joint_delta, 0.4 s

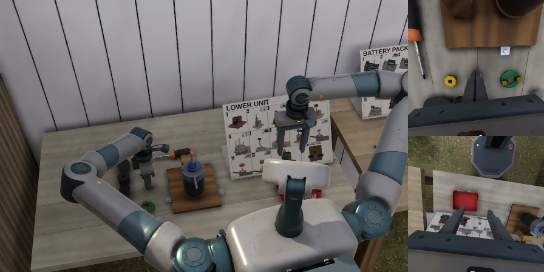R joints 121 45 -99 125 -65 88 -96, 455 -195 1108, 0 0 -100, 10 100 0, 66. L joints 96 41 -114 89 -85 70 -42, 660 286 852, 0 0 -100, -100 -2 0, 2. Torso joints 685. Camera -557 356 2287, 69 -17 -70, -27 -96 -3

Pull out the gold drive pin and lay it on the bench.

R500500500499500500500500 L504501501502503504500514
